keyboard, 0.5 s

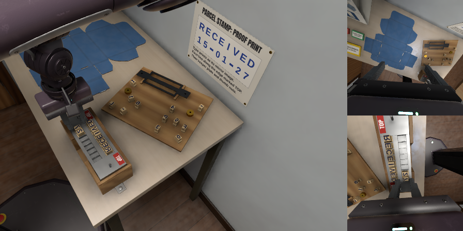R -215 529 368, 0 100 0, -79 0 -61, 25. L -226 240 748, 0 100 0, 82 0 -57, 110. Base. Camera 635, 7 79 61, 100 -8 0

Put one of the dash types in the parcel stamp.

R> d51 r5 w53 q2
